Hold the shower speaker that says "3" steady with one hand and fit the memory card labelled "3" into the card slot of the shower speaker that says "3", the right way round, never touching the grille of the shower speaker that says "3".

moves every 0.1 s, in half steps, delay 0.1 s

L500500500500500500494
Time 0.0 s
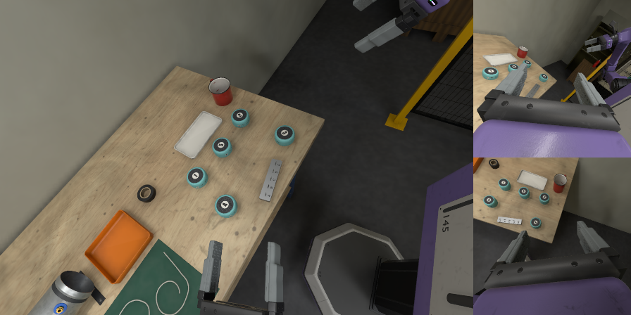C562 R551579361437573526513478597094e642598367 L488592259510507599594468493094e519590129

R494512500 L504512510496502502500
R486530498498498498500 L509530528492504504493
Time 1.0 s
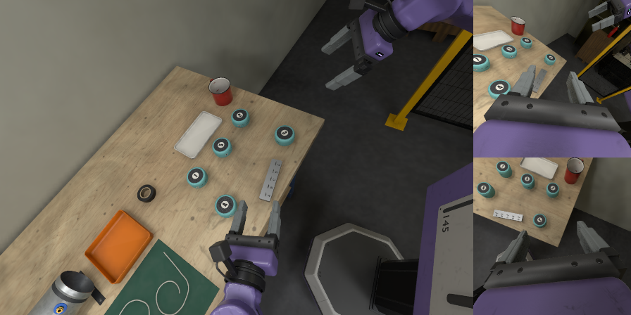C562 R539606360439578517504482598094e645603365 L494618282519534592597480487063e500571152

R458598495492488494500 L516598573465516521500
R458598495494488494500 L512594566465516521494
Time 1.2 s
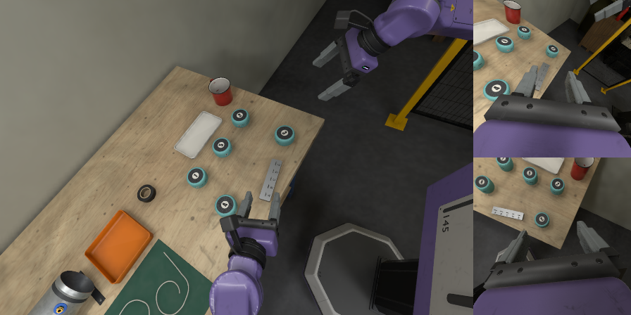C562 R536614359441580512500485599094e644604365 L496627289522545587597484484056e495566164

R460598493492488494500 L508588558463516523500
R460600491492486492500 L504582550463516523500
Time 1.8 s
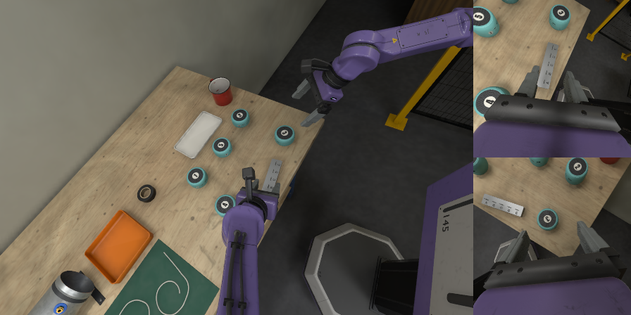C562 R525641357447585499486493599094e638598369 L497650303522574563596495471050e496555202

R476570491492484492500 L492542508473512517500e541486583
R482556493492486492500 L494532504478510513500
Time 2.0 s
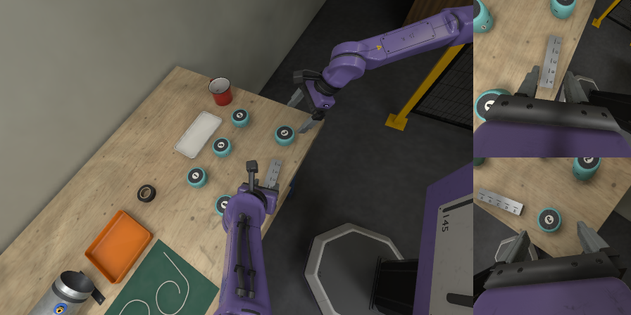C562 R522650356450586492480497598094e632594372 L496655304520582553594498467050e501553215

R488538496494490494500 L496520500484506509500
hold
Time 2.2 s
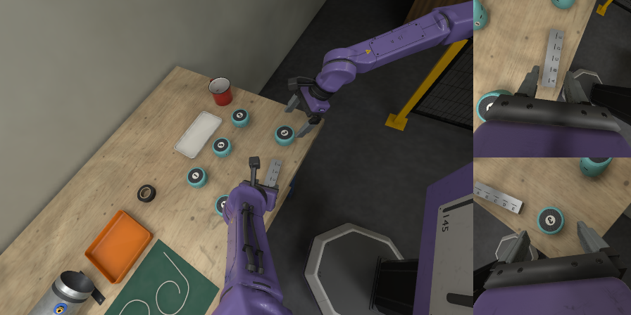C562 R521654355453587489476500597094e629592373 L496658304519586547593499464050e503553219

L498502498
R500500498
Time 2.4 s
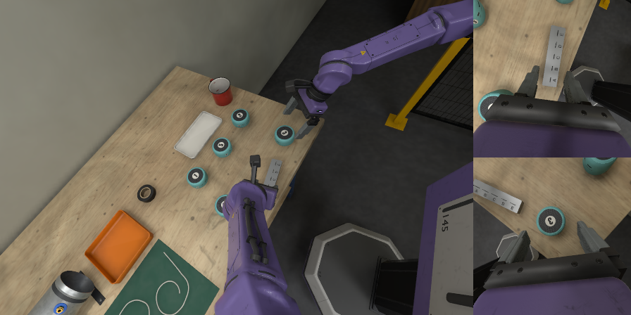C562 R521655355453587488476500597094e628592373 L496658304518587546593500464050e504553220

hold
L500500500500500500488
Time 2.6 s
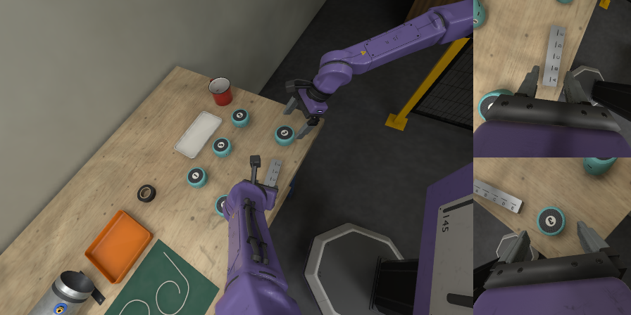C562 R521655355453587488476500597094e628592373 L496658304518587546593500464050e504553220

R498508498 L500504500
R492518496 L500510500500500500487
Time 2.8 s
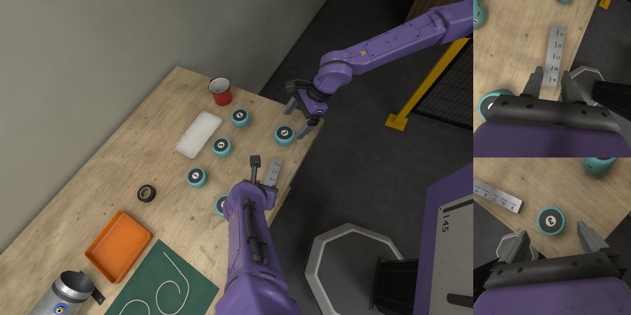C562 R520655355453587488476500597094e628592373 L496658304518587546593500464038e504553220

R484530494 L500516498
R478538493 L500522498500500500490
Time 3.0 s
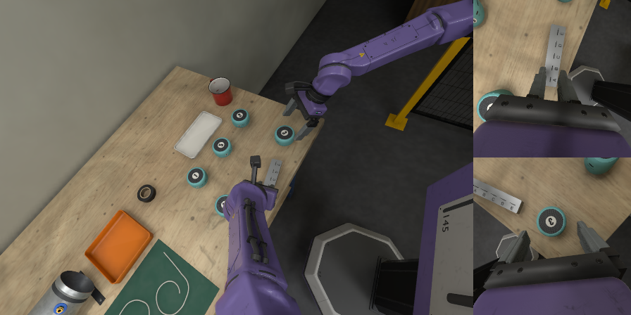C562 R520657355453587488476500597094e627591373 L496659304518587546593500464026e504553220

R476544493 L500524498
R476546493 L500524498
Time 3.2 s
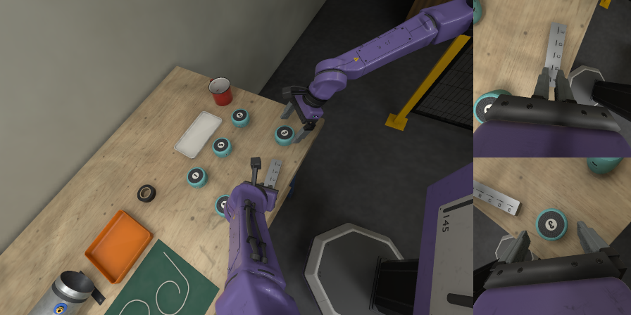C562 R518660354453587488476500597094e624590374 L496661304518587546593500464016e503554221

R478542493 L500522498
R482534493 L500518498
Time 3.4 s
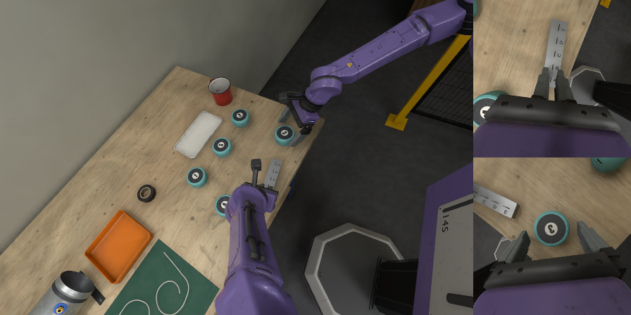C562 R515666353453587488476500597094e618588375 L496663304518587546593500464016e502556222

R488522496 L500512498
hold
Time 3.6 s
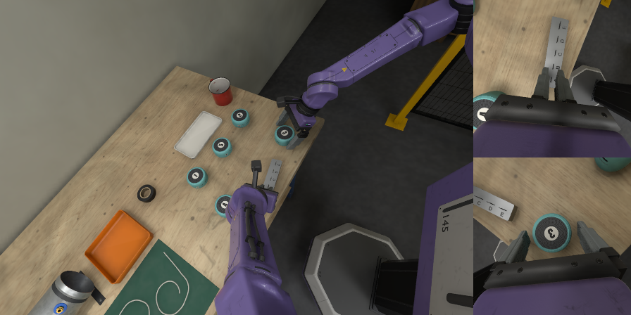C562 R514668353453587488476500597094e616587375 L496665304518587546593500464016e502557222

hold
L502500500
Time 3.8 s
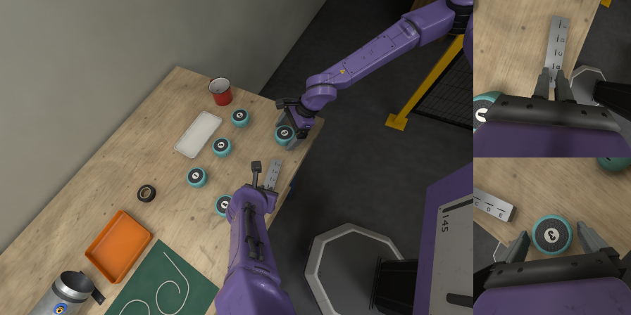C562 R514668353453587488476500597094e615587375 L496665304518587546593500464016e502557222

hold
R500500500500500500460 L500500500500500500484
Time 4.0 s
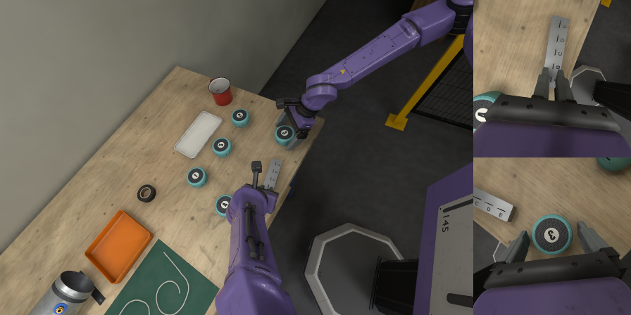C562 R514668353453587488476500597094e615587375 L496665304518587546593500464016e502557222

R500500500500500500460
R500500500500500500460
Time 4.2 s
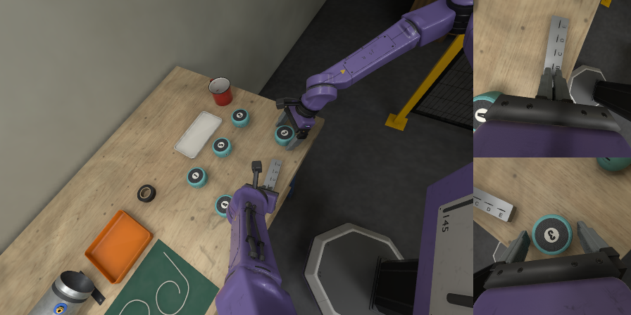C562 R514668353453587488476500597069e615587375 L496665304518587546593500464000e502557222

R500500500500500500460
R500500500500500500490
R502484498500500502490 L500496500
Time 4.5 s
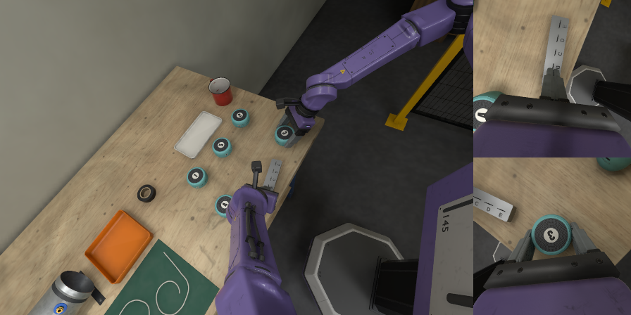C562 R514668353453587488476500597069e615587375 L496665304518587546593500464000e502557222

R504458496498498504490 L500492500
R504426492494496510500 L500486500
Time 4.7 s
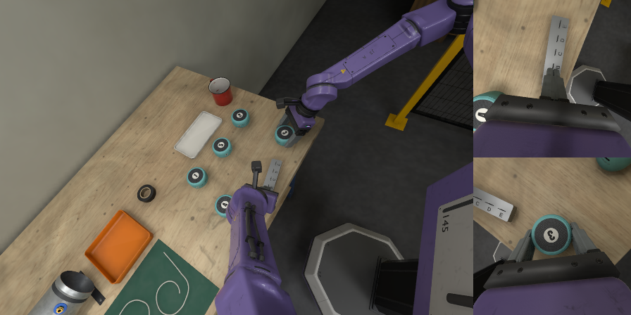C562 R514666353452587488476500597069e617587375 L495665304518587546593500464000e502557222

R504400484488494516500 L502480498
R497396476481492525500 L506472496502494494500
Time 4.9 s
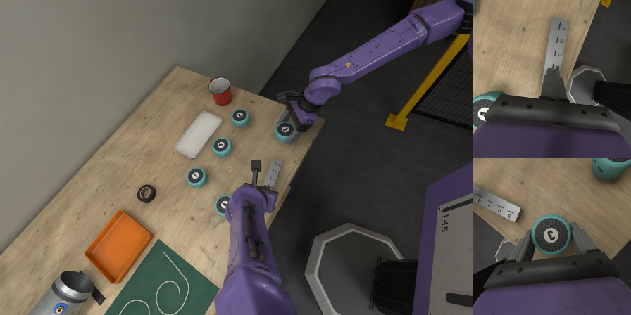C562 R514658352449584484474502597069e622589374 L496663304518587546593500464000e502556221

R487404470477490531500 L510462492502486484500
R475436463477488533500 L512454490503480474500
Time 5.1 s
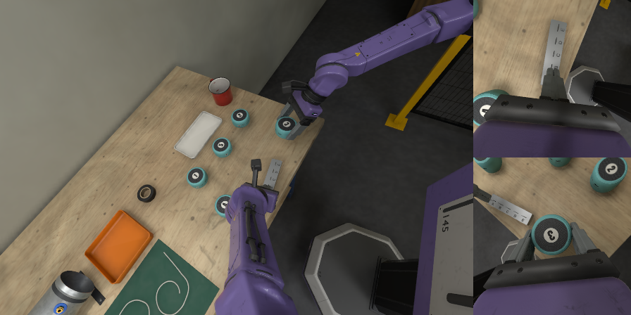C562 R514649349442578478471506596069e627591373 L496660303519586548594497467000e502554219

R463466461477488531500 L512452490503478468500
R461498463479488527500 L510452496505476466500
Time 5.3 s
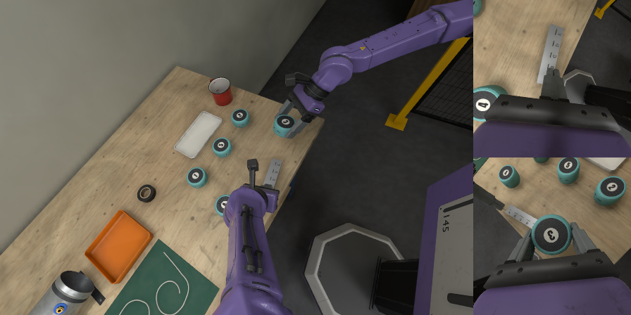C562 R511645346436570470467509594069e628591373 L498656302524583550596488474000e502553216

R463518469483492523500 L512456500505474466500
R473522479489496518500 L512458506505474466500
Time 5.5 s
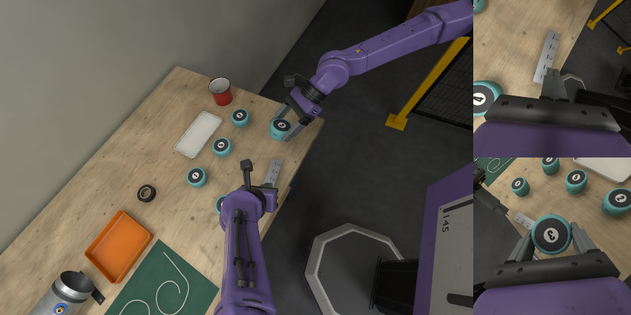C562 R508645343433565465463512592069e627591373 L498653302527581552596481479000e501553214

L512460512503474466500
L509464516503474464500
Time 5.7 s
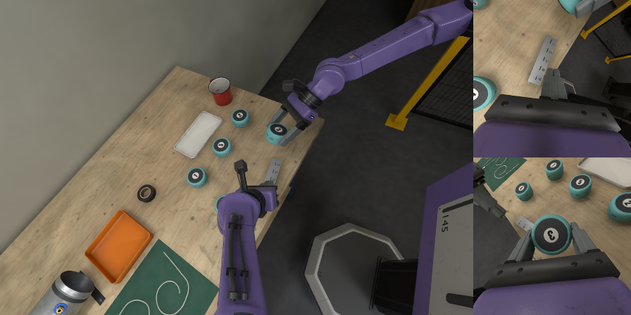C562 R505648342429560462462513592069e624590374 L500648303532576557594469489000e500552210

L505468520503474464500
L505472524505474464500
